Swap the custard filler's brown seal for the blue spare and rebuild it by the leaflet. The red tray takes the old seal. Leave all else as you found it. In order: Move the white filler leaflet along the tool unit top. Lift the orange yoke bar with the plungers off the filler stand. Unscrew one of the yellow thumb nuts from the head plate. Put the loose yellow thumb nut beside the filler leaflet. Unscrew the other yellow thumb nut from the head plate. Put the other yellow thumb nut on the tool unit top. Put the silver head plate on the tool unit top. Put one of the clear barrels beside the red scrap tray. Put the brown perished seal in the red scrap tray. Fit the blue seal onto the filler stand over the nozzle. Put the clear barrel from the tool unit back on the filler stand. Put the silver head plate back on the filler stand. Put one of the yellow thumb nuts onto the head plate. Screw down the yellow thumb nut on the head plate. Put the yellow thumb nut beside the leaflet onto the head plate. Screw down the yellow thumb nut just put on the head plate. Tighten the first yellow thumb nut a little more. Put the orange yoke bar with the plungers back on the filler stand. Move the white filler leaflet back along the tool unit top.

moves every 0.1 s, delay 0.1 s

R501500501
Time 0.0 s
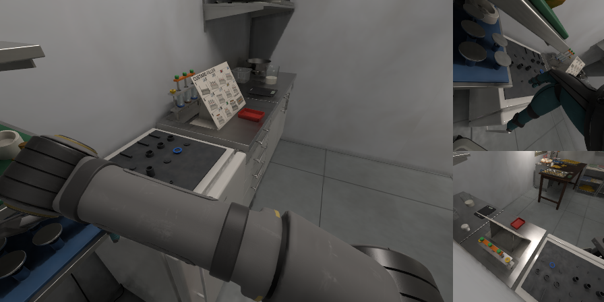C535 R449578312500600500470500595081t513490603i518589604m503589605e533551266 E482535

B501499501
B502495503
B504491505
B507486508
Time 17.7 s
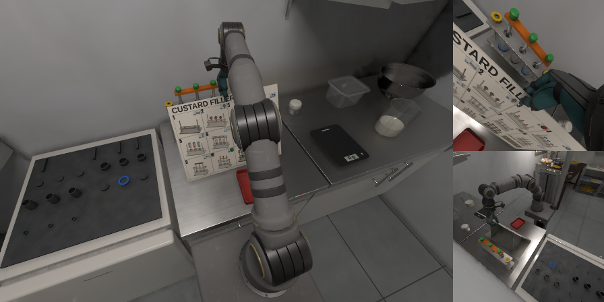C551 R502608399513591461472541587000t513534604i521542606m505543605e516563317 E481552

R508470478
R508460479
R509457481499501500500
R517464481499507500500
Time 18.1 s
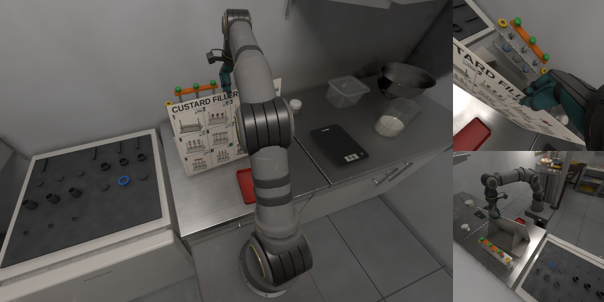C551 R505595391513592462472540587000t513533604i521541605m505543605e518557311 E481552

R526475482499514500500
R532487483500520500500
R534494485500522500500
R534498487499522500500
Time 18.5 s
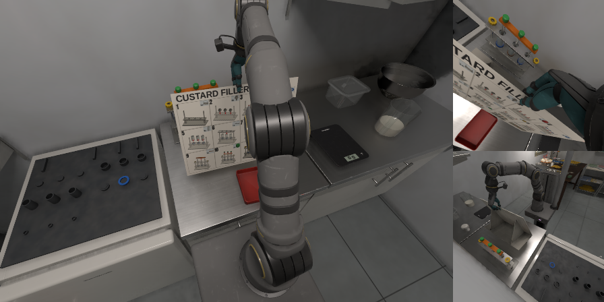C551 R515589385504592460491540591000t512533604i521541605m505543605e521552303 E481552

R534499489499522500500
R533499491499523500500
R533499492500523499500
R532499493500522499500
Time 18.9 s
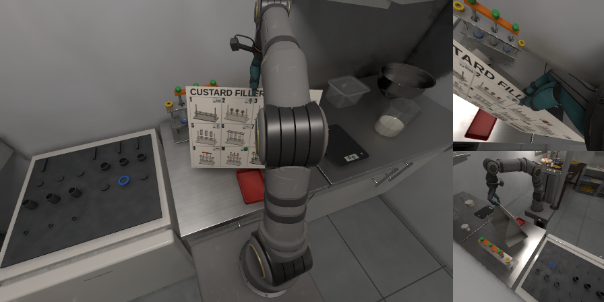C551 R525589381493591460514541590000t512533604i521541605m505543605e523550299 E481552

R532499494500522500500
R531499496499522500500
R531500497499523500500t507537476i493481490m498484490
R530499499500523500500
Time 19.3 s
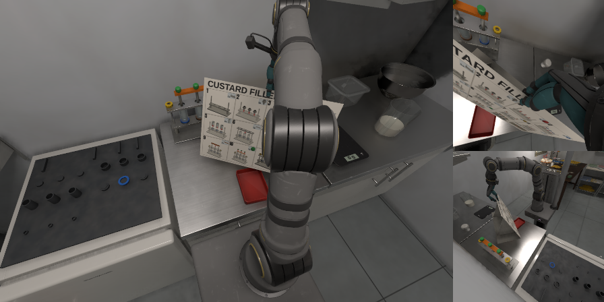C551 R537589379481591464542541581000t512533604i520541605m505543605e525549297 E481552

R530499500500522500500
R529499502500522500500
R529500503499522500500
R527499504500522499500
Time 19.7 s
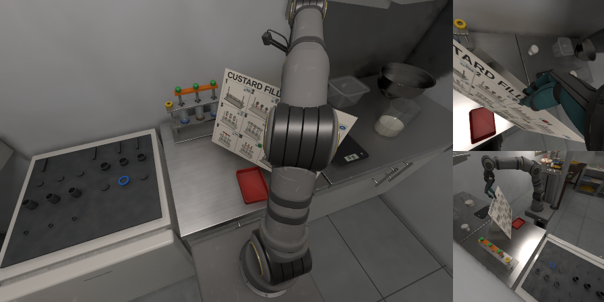C551 R548589379471591471563541566000t512533604i520541605m506543605e526550299 E481552

R525499504500520499500
R521499504500518500500
R518500504500515500500
R514499504500512500500
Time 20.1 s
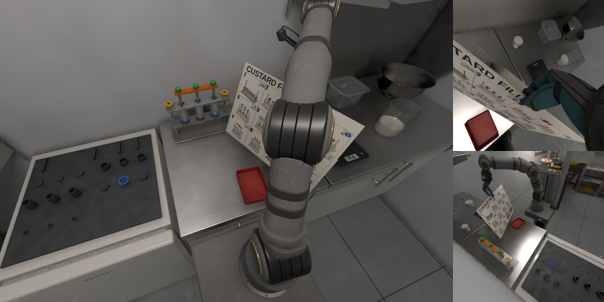C551 R555589380466591477576541551000t512533604i520541605m506543605e527552302 E481552

R511499503500509500500
Rt508538476
hold
hold
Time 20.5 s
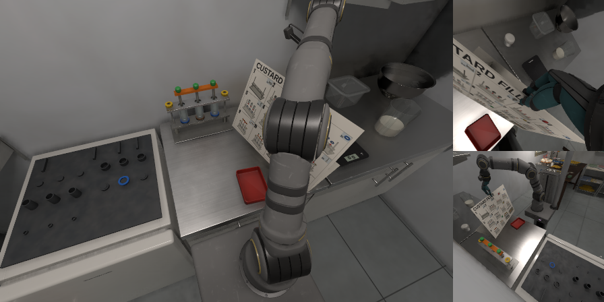C551 R558589381464591481581541543000t513533604i520541605m506543605e528553305 E481552

hold
hold
R499500500500503500500
R498501499500506500500
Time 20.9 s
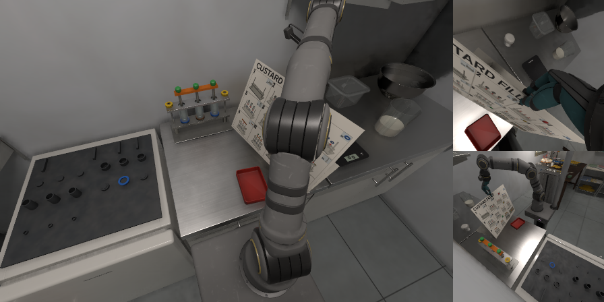C551 R558589381464591481581541543000t513533604i520541605m506543605e528553305 E481552

R497506498500508500500
R497512498500507500500
R498521498499505501500
R499526499
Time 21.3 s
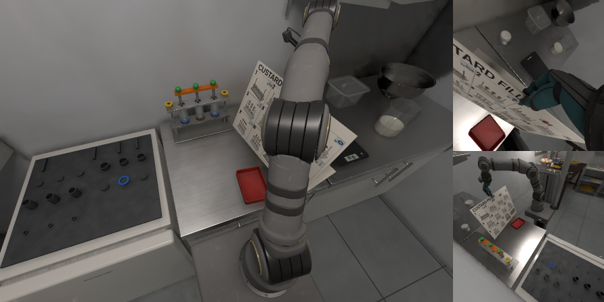C551 R557594381462591484584541535000t513533604i520541605m506543605e527552304 E481552

R503527501
R507525504
R514521508
R519516511
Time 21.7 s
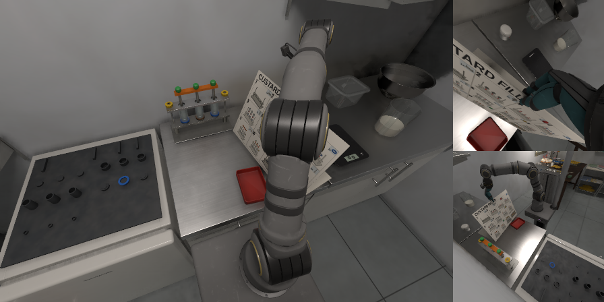C551 R559602382462591484584541534000t513533604i520541605m506543605e527552304 E481552

R522512512
R522511512
R520510511
R516509509501500499500t506530483i495485493m498488493
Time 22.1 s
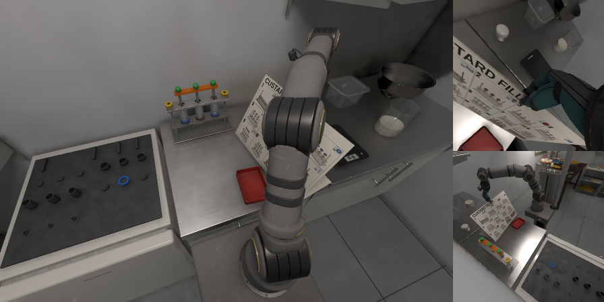C551 R567608386462591484584542534000t513533604i520541605m506543605e529557312 E481552

R510505506t502511496i498495498m499496498
Rt500499500i500501500m500501500
R501500501t500499500i500501500
Rt500498500i500501500m500501499
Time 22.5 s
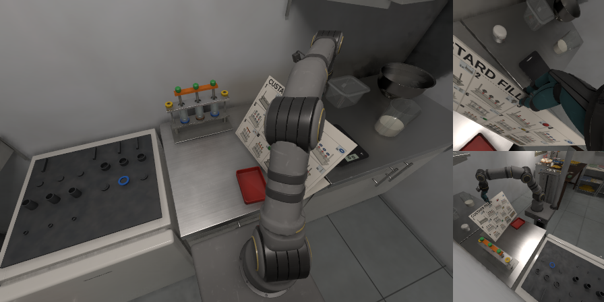C551 R570609388462591485585541535001t513531605i520544606m506545605e530558314 E481552

Rt500498500i500502500m500502500
Rt500495500i500506500m500505500
Rt500490499i500513499m500511500
Rt500487500i500516500m500515500
Rt500488500i500515500m500514500
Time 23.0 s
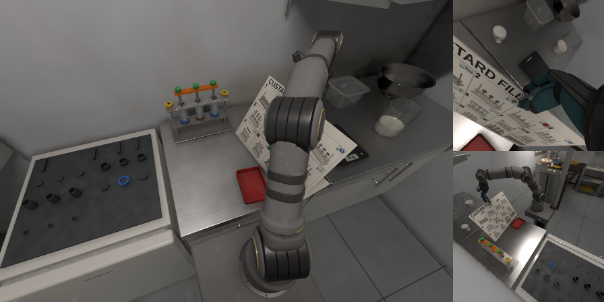C551 R570609388463591485585540535011t512526605i520549606m506550605e530558314 E481552

hold
hold
Rt500499500
hold
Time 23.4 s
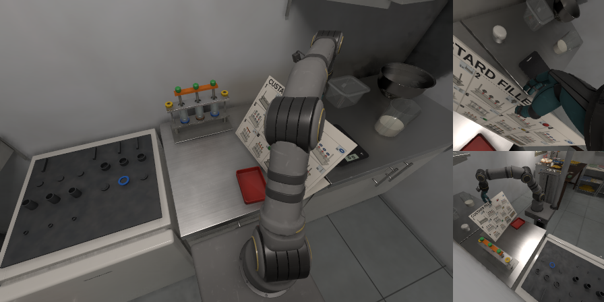C551 R570609388463591485585540535036t512515605i520564606m506564605e530558314 E481552

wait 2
R504489502
R509477504
R512463505
R508457506500498500500t500498500i500502500m499502500
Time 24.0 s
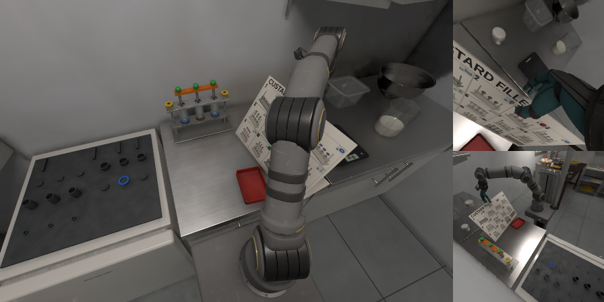C551 R572604389463591485585540535036t512515605i520564606m506564605e533560316 E481552

R489466510501492498500t500495500i500505500m499505500
R467481514502485495500
R452494517504481493500
R447500518504479493500
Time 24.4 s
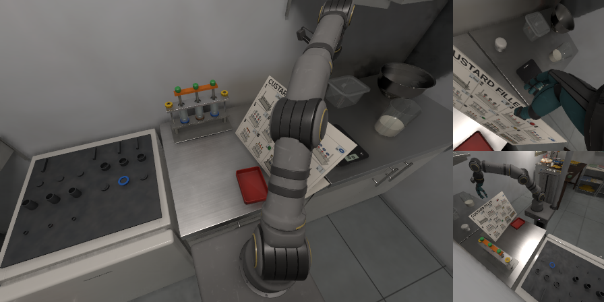C551 R566593392468593482581537545045t512511605i520568606m505568605e531560316 E481552

R448504518505479494500
R448505518505479494500
R449505517506479495500
R449505517506479495500
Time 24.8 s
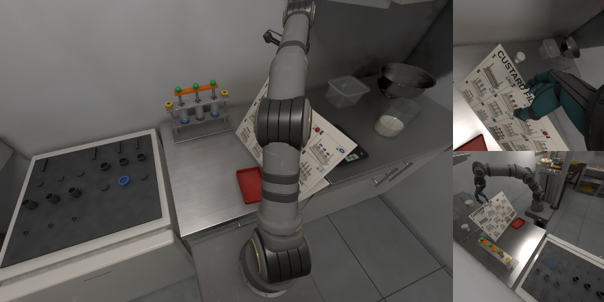C551 R548595399481596481569527567046t512510605i520569606m505569605e523558313 E481552

R449505517507479496500
R449505517507479496500
R449505516507479496500
R449505516507479496500e484502498
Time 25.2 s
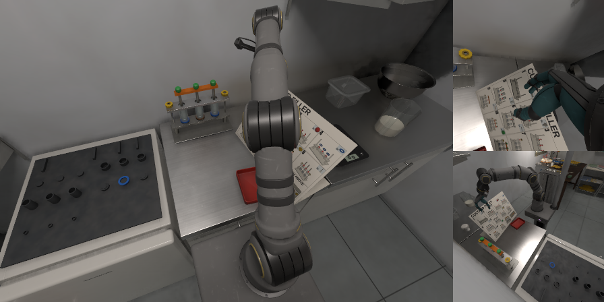C551 R530597406491599485549517585046t512510605i520569606m505569605e518557311 E481552

R449505517508479497500
R449505517508479498500
R450506516508479499500
R450506516508479499500
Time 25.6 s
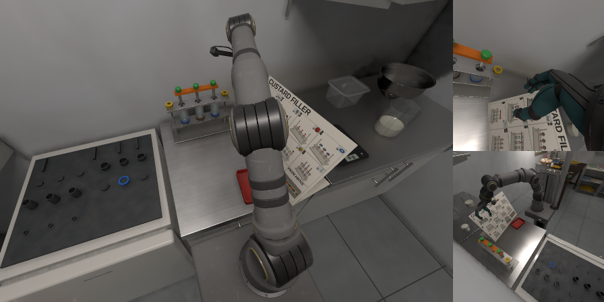C551 R513598411498600492529508595046t512510605i520569606m505569605e515558311 E481552

R450505516508479500500
R450505517508479500500
R451505517509479501500
R451506516509480501500
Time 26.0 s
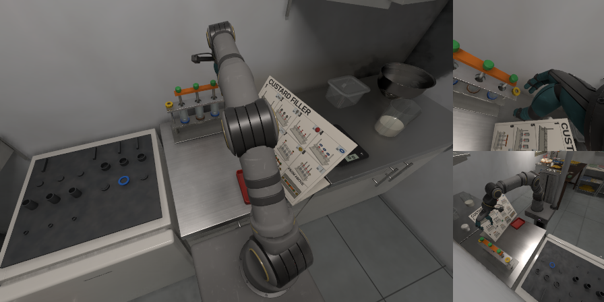C551 R493601418500600503499497600046t512510605i520569606m505569605e511562315 E481552

R453505515508480502500
R456505514507481502500
R466506512506485502500
R477508509504490502500
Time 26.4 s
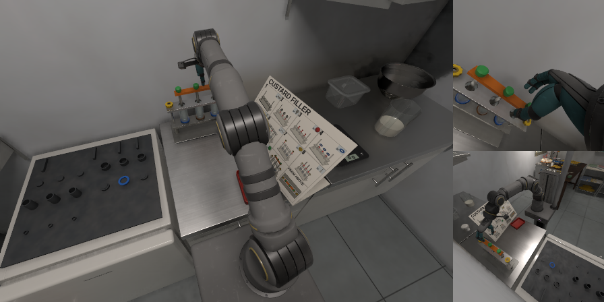C551 R477603424498599511477488597046t512510605i520569606m505569605e509566319 E481552

R488506505
R496503502501498501500
hold
R501499500
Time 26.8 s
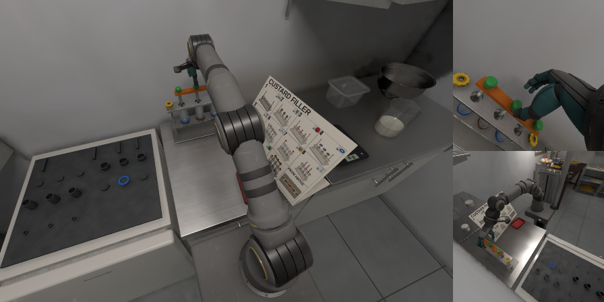C551 R471605426495599515469484594046t512510605i520569606m505569605e508569321 E481552

hold
R501501500
R503506501
R504513502
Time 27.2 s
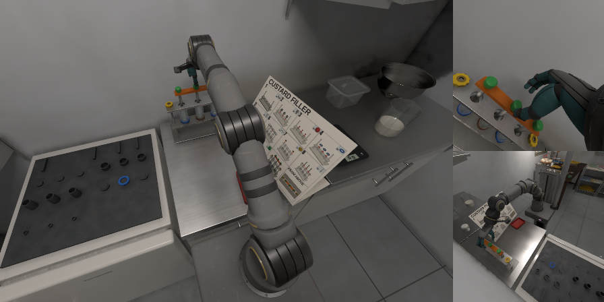C551 R471605426495599515469484594046t512510605i520569606m505569605e508569321 E481552

R504519502
R502521501
R501520500
R501517500
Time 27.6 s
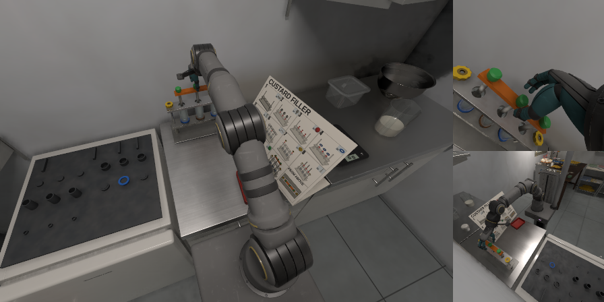C551 R472613427495599515469484594046t512510605i520569606m505569605e509569321 E481552

R501511500500501500500
R501505500
hold
Rt501504500i500497500m500498500
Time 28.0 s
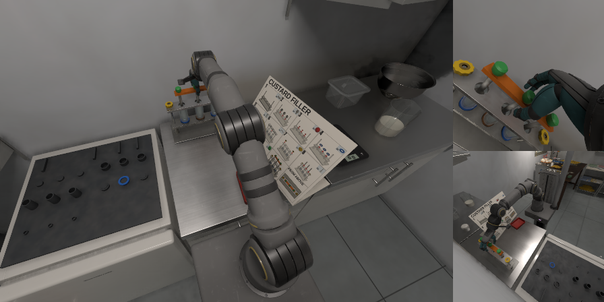C551 R472616427495599515470484594046t512510605i520569606m505569605e508569321 E481552

Rt501506500i500495500m500495500
hold
Rt500505500i500495500m500495500
Rt500504500i500494500m500496500
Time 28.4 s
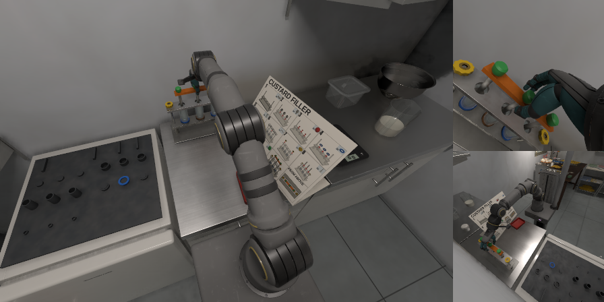C551 R472616427495599515470484594037t513515605i520564606m505565605e508569321 E481552

Rt500504500i500494500m500496500
Rt500504500i500494500m500496500
Rt500504500i500494500m500496501
Rt500504500i500494500m500496501
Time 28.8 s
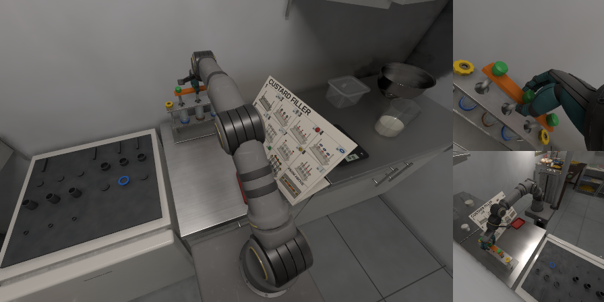C551 R472616427495599515470484594026t513519605i520557606m505560605e508569321 E481552

Rt500505500i500493500m500495500
Rt499500500i499499500m500494500
Ri499499499m500494499
Rt500503499i499495498m500499499
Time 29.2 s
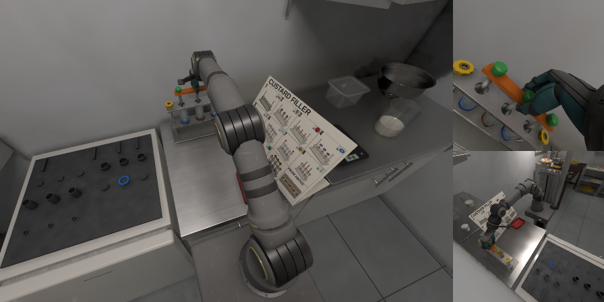C551 R472616427495599515470484594022t513520605i520554606m505555606e508569321 E481552

Rt501510498i499493499m500499499
Rt501516496i499491498m500497498
Rt501517496i499491498m500494498
Ri499490497
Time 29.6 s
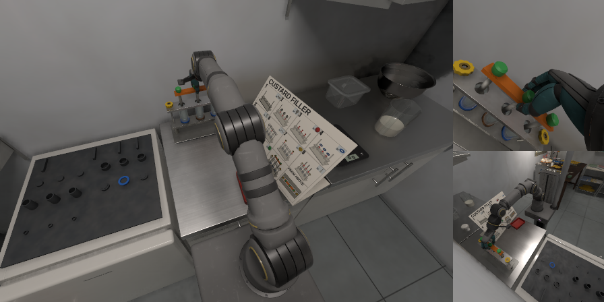C551 R472616427495599515470484594020t513522605i520553606m505554605e508569321 E481552

hold
hold
R501491500
R501482500
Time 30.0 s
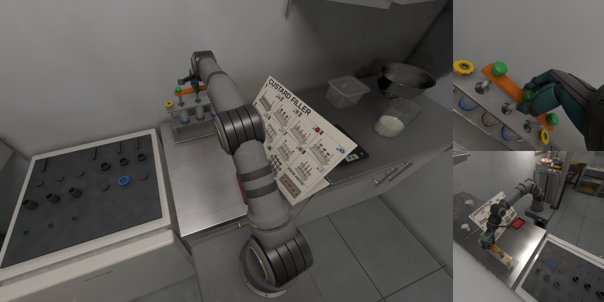C551 R472615427495599515470485594019t513521605i521553606m505554605e508569321 E481552

R501471500
R501466500
R501463500
R501465500
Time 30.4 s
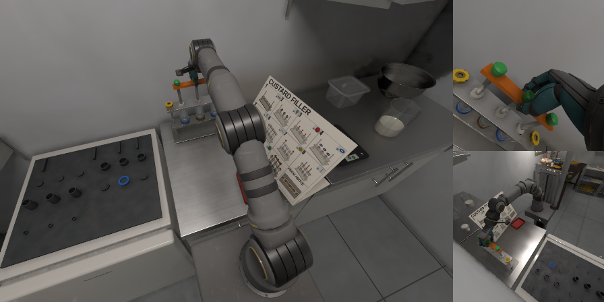C551 R472604427495599515469484594019t512521605i521553606m505554605e509570321 E481552

R501470500
R501478500
R500486500
hold
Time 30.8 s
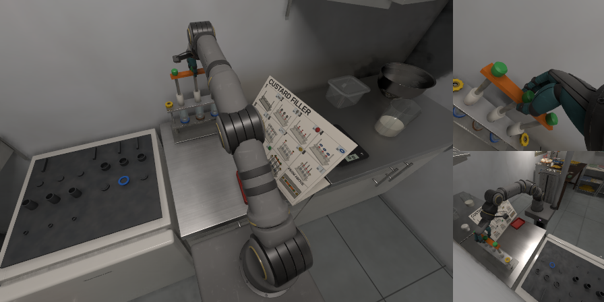C551 R472596427495599515470484594019t512521605i521553606m505554605e509572323 E481552

Rt503516495
hold
R501499499
hold
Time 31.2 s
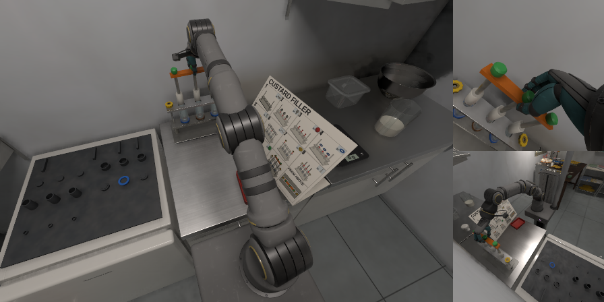C551 R472596427495599515470484594019t513521605i521553606m505554605e509572323 E481552

hold
hold
hold
hold
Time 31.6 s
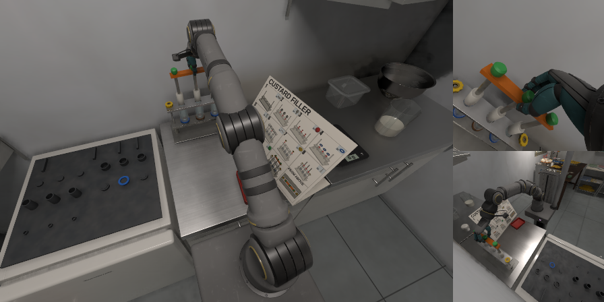C551 R472596427495599515470484594019t513521605i521553606m505554605e509572323 E481552

hold
hold
hold
hold
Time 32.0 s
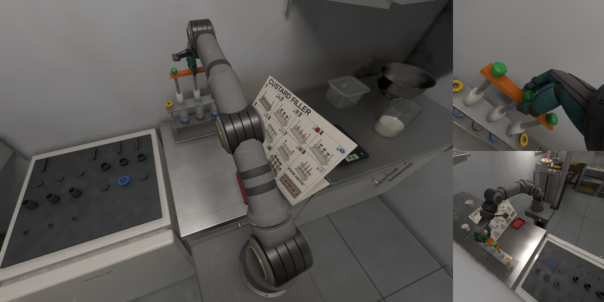C551 R472596427495599515470484594019t513521605i521553606m505554605e509572323 E481552

hold
hold
hold
hold
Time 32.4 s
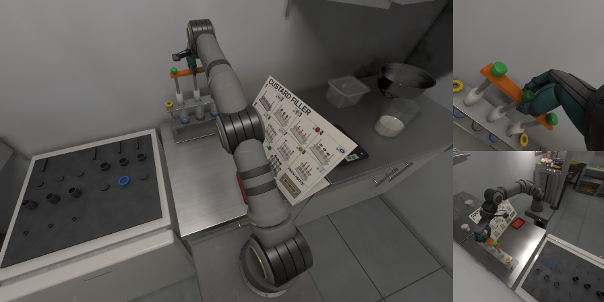C551 R472596427495599515470484594019t513521605i521553606m505554605e509572323 E481552

hold
R502488497
R504480492
R507481479
